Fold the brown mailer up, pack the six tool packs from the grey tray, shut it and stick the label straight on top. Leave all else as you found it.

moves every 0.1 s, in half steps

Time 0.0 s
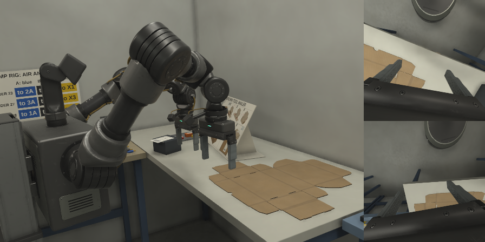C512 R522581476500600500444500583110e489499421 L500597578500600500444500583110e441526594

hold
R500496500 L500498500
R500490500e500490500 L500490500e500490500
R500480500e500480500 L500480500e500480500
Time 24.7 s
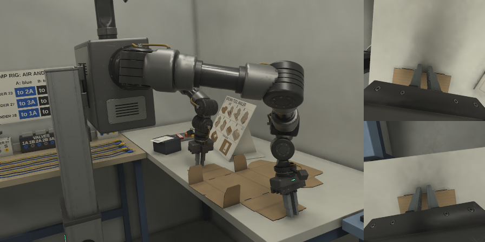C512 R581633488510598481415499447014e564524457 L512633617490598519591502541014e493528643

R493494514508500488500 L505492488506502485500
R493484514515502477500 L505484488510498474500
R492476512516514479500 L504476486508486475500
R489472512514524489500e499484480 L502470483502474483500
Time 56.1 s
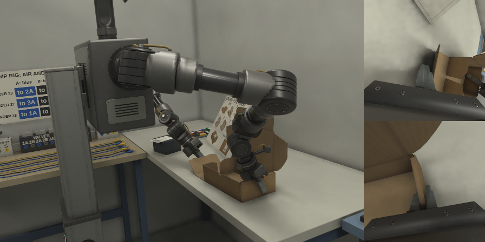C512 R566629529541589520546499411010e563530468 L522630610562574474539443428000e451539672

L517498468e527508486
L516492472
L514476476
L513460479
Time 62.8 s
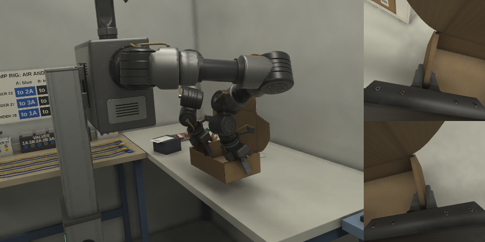C512 R551610533540589521545500411009e565518482 L522610587539589522547501412009e508512617

R421450526e469418655 L425452525e508430475
R430460521497502500500e454418646 L432462522e504454473
R450474515e455440609 L450476515e505472478
R469486507e466462569 L469486510501502502500e505480475
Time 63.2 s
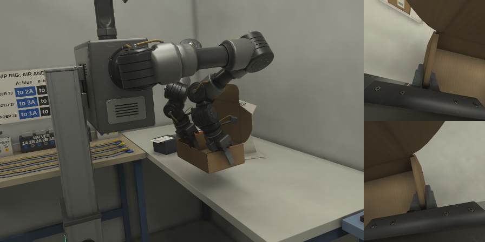C512 R538602537541589520545499411009e557503510 L510603591540589522546501411009e509501613

R487494503 L487494503
hold
hold
hold
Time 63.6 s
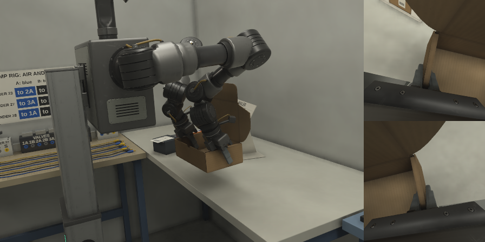C512 R538602537541589520545499411009e555501513 L509602591539589522546501411009e510499612

hold
hold
hold
B500500505
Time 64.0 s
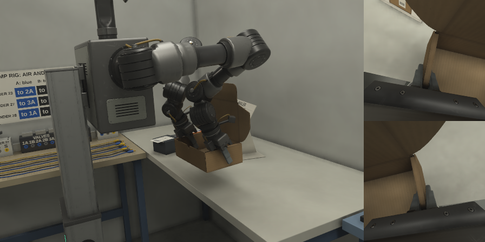C512 R537602538541589520545499411009e555501513 L509602592539589522546501411009e510499612

L500500500 B500500513
B500500522
B500500530
L497500503 B500500539
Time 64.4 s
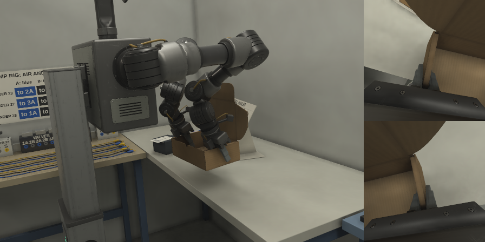C512 R536602546539589523552499414009e556501521 L503602597537589524552501415009e504499616

R498500501 L497500503 B500500547
B500500554
B500500560
B500500565
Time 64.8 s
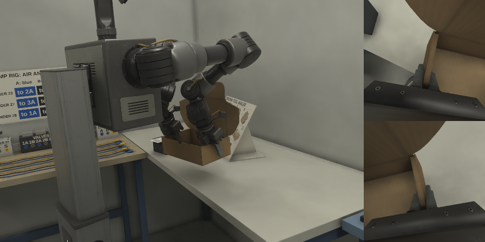C512 R530602564534589529565500424009e554501542 L489602609533589530566501425009e488499627

L498500501502498499500 B499500571
R498500501 B499500575
B500500578
B500500580
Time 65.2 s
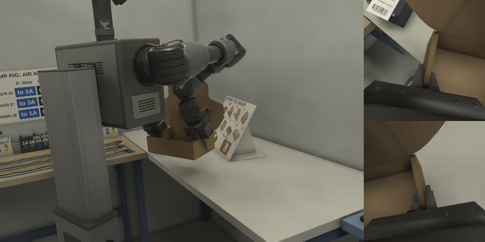C512 R518602586527589537581499442009e546501569 L467602621525589537582501442009e463499638

L498498501 B499500581
R500500500497504500500 B499500581
B500500581
B500500578
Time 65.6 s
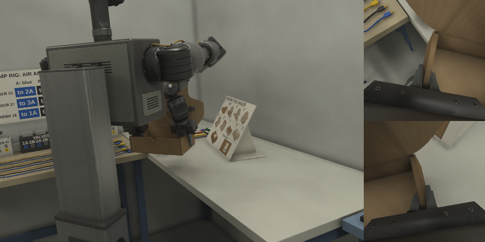C512 R499602606517589542593499463009e531501597 L442602627515589542593501464009e433499643

B500500576
B499500571
B499500567
B500500560
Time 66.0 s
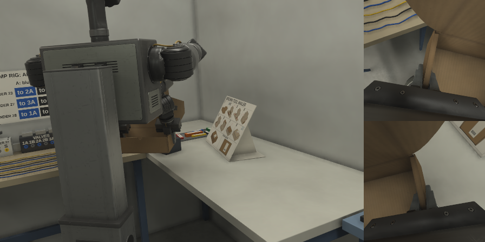C512 R480602619508589544599499483009e512501617 L419602627506589544599501485009e407499641

R503500497 L502498499 B500500554
B500500546
L503500500 B500500540
B500500532
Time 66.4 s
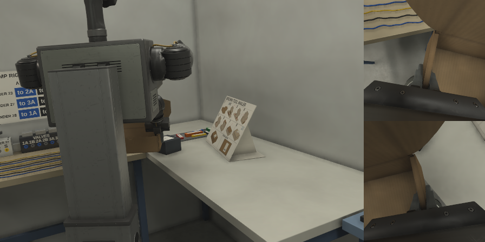C512 R466602625502589545600499497009e497501628 L405602625500589545600501498009e390499636

B499500522
L502498499501500502500 B499500513
R504500499 L503498500
R504500499
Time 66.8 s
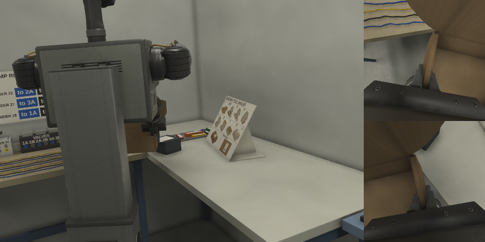C512 R463602626500589545600499500009e493501631 L402602624498589545600501502009e384499634

hold
hold
hold
hold
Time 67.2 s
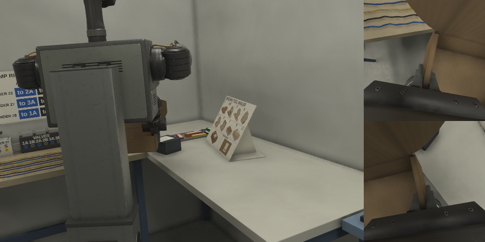C512 R463602626501589545600499500009e493501631 L402602624498589545600501501009e385499634

hold
hold
R500500500 B501500500
B507500500
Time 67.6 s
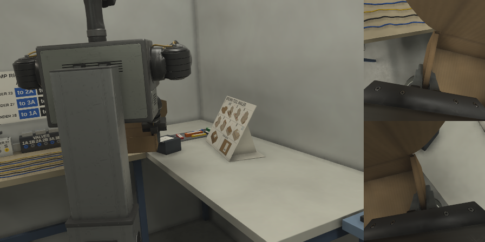C512 R463602626501589545600499500009e492501631 L402602625498589545600501501009e384499634

B518500500
R501502504497502500500 B530500499
R500504510497502500500 B540500498
B549500498
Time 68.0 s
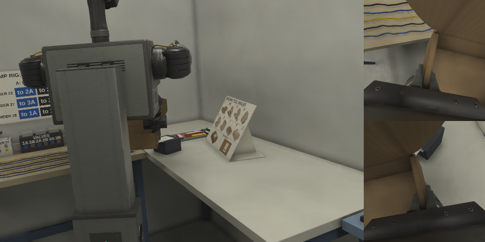C512 R463602640500589545600500500009e493501643 L402602639498589545600501502009e385499646

B557500498
R500500500 B562500498
B564500499
B566500499
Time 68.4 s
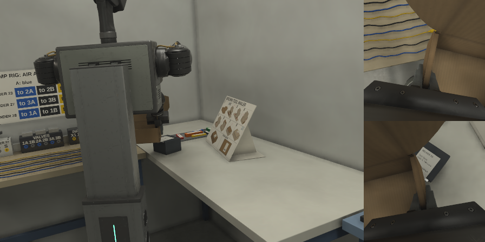C512 R465602668500589545600500500009e494501669 L404602666498589545600501501009e386499672

B563500499
B559500499
B551500500
B543500500
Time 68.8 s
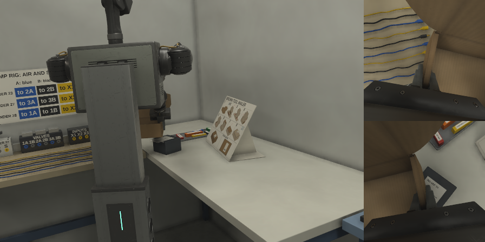C512 R466602693500590544600500500009e496501695 L405603692498590544600501501009e387499698

B533500500
B522500500
B510500500
B502500498
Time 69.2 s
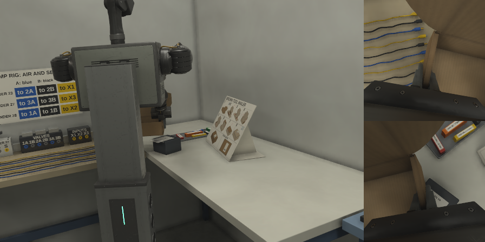C512 R467602701501590544600500499009e496501705 L406603700499590544600501501009e388499709

B500500493
B500500485
L501500502 B499500476
B499500468
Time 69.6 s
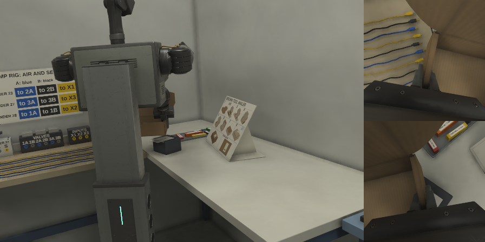C512 R472602698503589545600499494009e501501702 L411602700501589545600501495009e393499711

L504500502 B500500462
R503500497 B500500455
B500500448
B500500443
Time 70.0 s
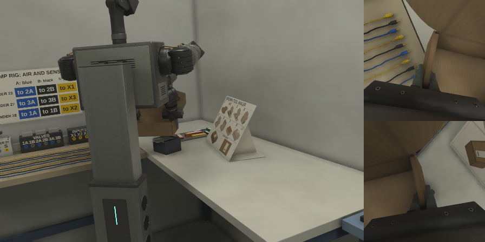C512 R487602691510589544598500479009e515501692 L427602702507589544598501481009e409499715

R502500499 B500500437
B500500432
B501500427
L502498499 B501500425
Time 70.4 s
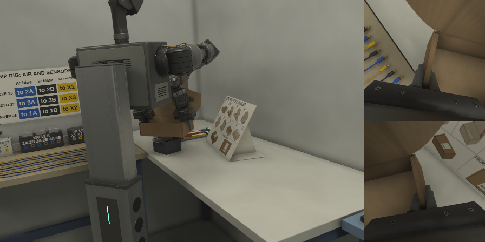C512 R506602677519589541591500459009e533501673 L449602701517589541592501461009e434499717

R502498499 B500500421
B500500419
B500500417
R500500497 B500500418
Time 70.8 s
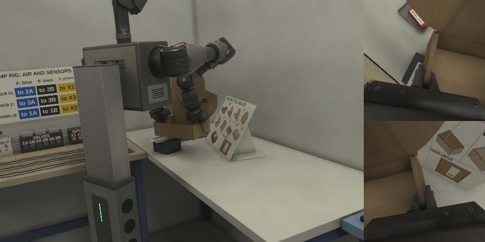C512 R524602656528589535578500438009e549501646 L475602693526589536579501439009e463499713

L500500500 B500500417
B500500419
B500500420
B500500420
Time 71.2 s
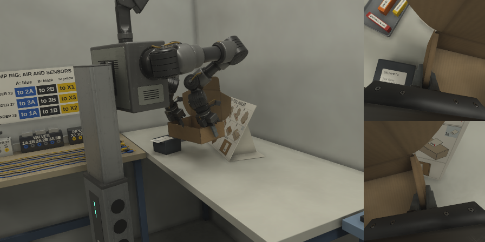C512 R536602632536589527561500421009e557501615 L497602679534589528562501421009e491499701

B500500424
B500500426
B501500431
B501500435
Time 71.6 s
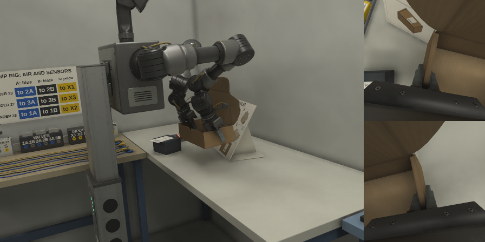C512 R541602608541589519542500409009e559501587 L514602663540589520543501410009e513499685

B500500441
R498498501 B500500447
R498498501 B500500454
B500500460
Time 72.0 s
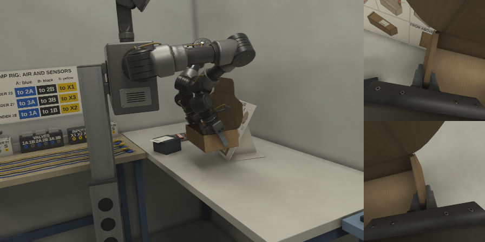C512 R542602593543589513529500404009e555501566 L523602651542589515530501405009e527499671

L500500503 B500500467
B500500474
R500500503 B500500482
B500500489
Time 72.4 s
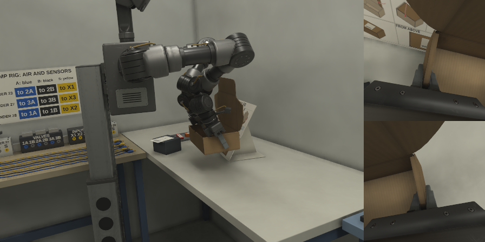C512 R541602583544589509521500402009e552501556 L527602643543589511522501402009e533499663

L498500504
hold
hold
hold
hold
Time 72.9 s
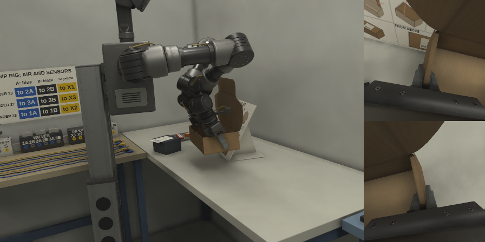C512 R541602583544589509520500402009e552501555 L527602643543589511522501402009e533499662

R498500510 L498500510
R492504522497504500500 L495504522503500497500
R485510541 L489510543
R476518559 L480518558
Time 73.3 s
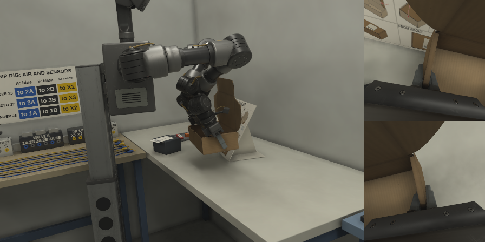C512 R539603587544589508519499402009e550502562 L526603647544589511521501402009e533501665

R469530569 L475530570503500500500
R467540574498504501500 L473540574
R471552568 L475552570503500500500
R473560558 L477562560
